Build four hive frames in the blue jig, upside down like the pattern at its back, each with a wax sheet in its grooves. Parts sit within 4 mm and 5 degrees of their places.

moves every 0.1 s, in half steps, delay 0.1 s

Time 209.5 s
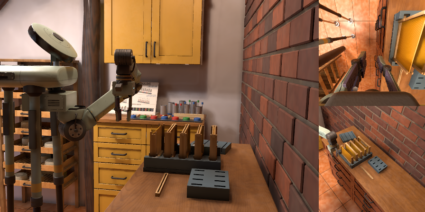C506 R459548594500600500599500483030e460519678

B494501499
hold
hold
hold
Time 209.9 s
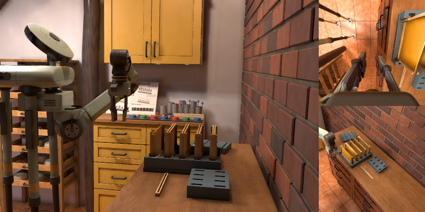C506 R456548594500600500598500483030e455520679

hold
hold
R513510480e526520475
R525520457e541528453
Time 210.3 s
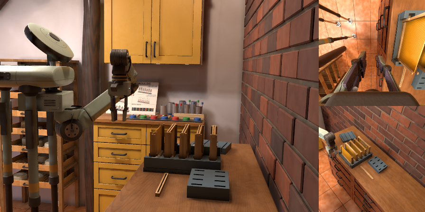C506 R457548594500600500598500483030e456520679

R543532430e536520437
R554540412
R558546401
R560548399
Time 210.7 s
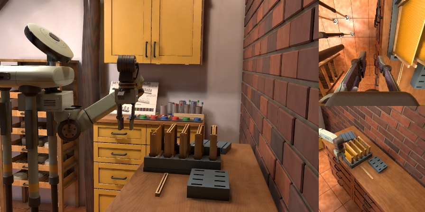C506 R466555578499600501598501483030e463524665

R562548398498498498500
R562546400
R562546400
R564548396
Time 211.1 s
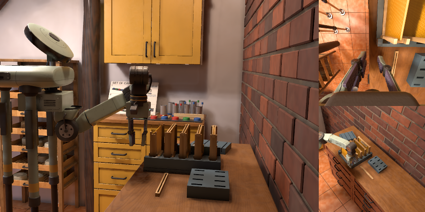C506 R480566555499600501599501484030e468529644

R564548396
R562548398
R559544405
R553538416
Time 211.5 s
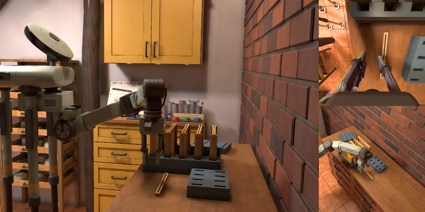C506 R493576533499600501599502484030e467536619

R538528439
R526518459
R515508479
hold
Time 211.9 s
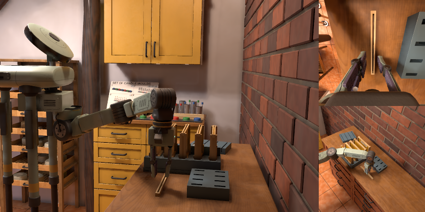C506 R500582521499600500599501484030e460543599

hold
hold
hold
hold
R500524498
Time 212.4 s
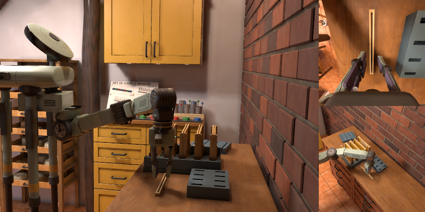C506 R501582521500600500599500484030e460543598

R500546498
R500546500
R500534500500498500500
R498516500
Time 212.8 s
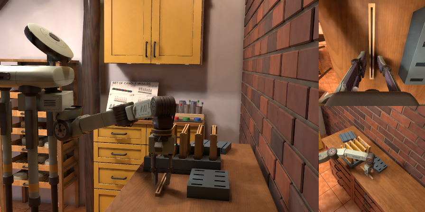C506 R501589521500600500599500484030e462546600

hold
hold
R502500500500500500470
hold
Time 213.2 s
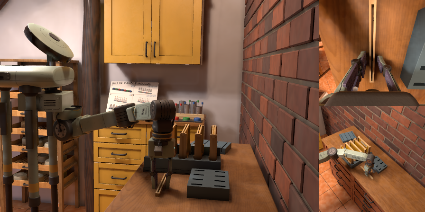C506 R501591521500600500599500484030e463547601

R500500500
hold
hold
hold
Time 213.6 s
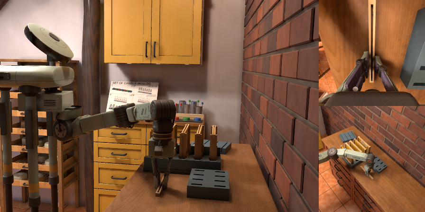C506 R501591521500600500599500484014e463547601

hold
hold
R500498500
R500482500
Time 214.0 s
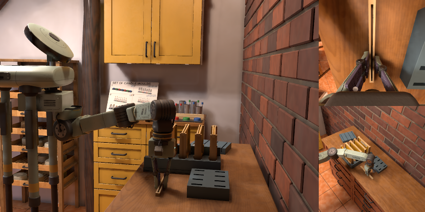C506 R501591521500600500599500484013e463547601

R500464500
R498452500
R498452500
R500470500
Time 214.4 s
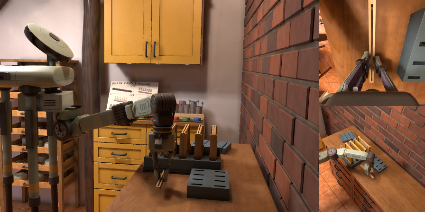C506 R501584521500600500599500484013e461544599

hold
hold
hold
hold
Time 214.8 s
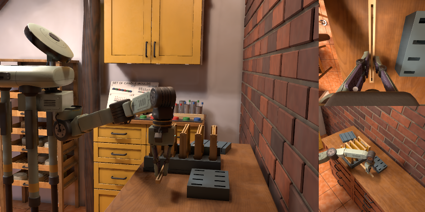C506 R501581521500600500599500484013e459542598

hold
R502500500
hold
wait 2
R495478505
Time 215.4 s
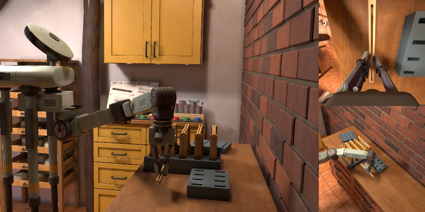C506 R501581521500600500599500484013e459543597

R488450512
R481420521
R477402532
R475396547
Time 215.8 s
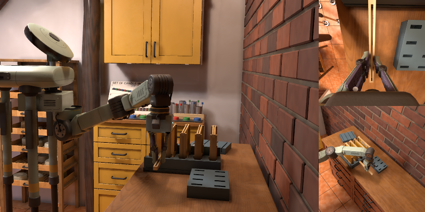C506 R498568524500600500599500484013e458537599

R478402564
R488422585e514448583
R495448604
R500474618
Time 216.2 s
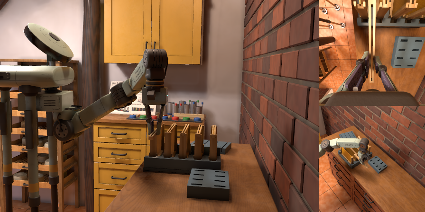C506 R494548540501600500599499484013e459525612

R503494625
R505508627
R505516625
R505518613
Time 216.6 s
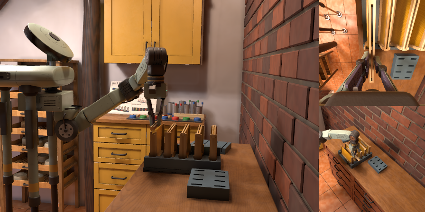C506 R495547567501600499599499484013e464521641

R505520601503502504500
R504518572
R504516546
R501510520
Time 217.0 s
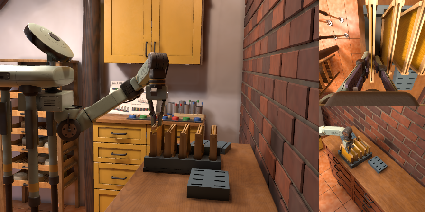C506 R496551586500600500599500483013e463523662

R501504506
hold
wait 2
R500502500
R500506500
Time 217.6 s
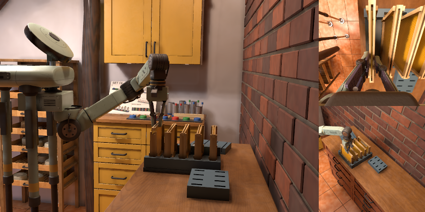C506 R496552587500600501599500483013e463524665

R500508500
R500510500
R500512500
R500512500
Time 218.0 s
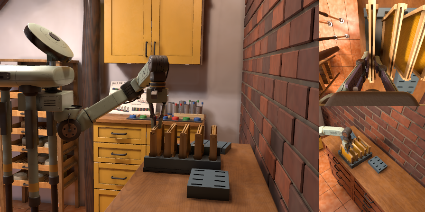C506 R496554588500600501599500483013e464524665

R500510500
R500508500
hold
R500502500500500500500
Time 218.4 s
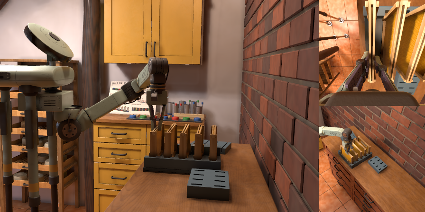C506 R496556587500600500599500483013e464525666

hold
hold
R500502500500500500517
hold
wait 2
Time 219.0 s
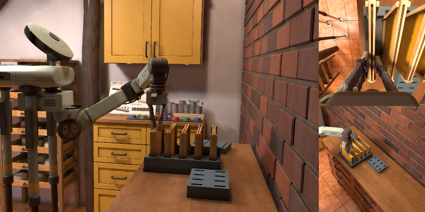C506 R496556587500600500599500483018e464525666

hold
hold
R500488498
R495468493
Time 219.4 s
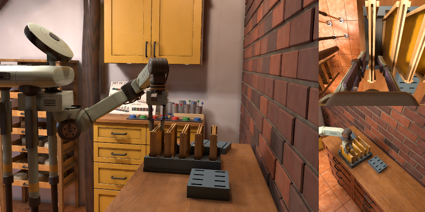C506 R496556587500600500599500483030e464525666

R473452482500500500530
R440446470
R417460465
R411486464e492484487
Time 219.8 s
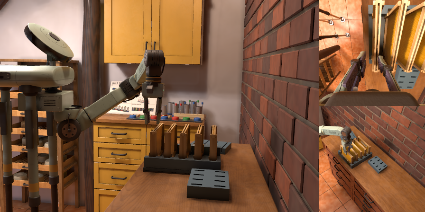C506 R489546584500600500599500484035e462520662

R422502469500500500500e498496488
R446504479e500500490
R467502487e503502493
hold
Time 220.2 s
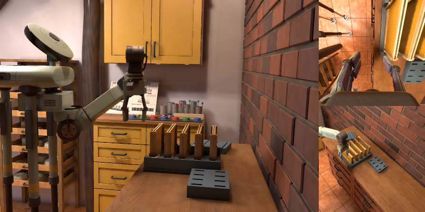C506 R473545577501600500599499483060e460518660

hold
hold
R500500500
hold
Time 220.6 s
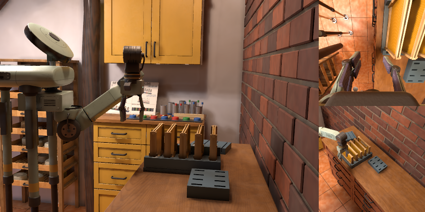C506 R471545577500600500599500484060e461518659

hold
hold
hold
hold
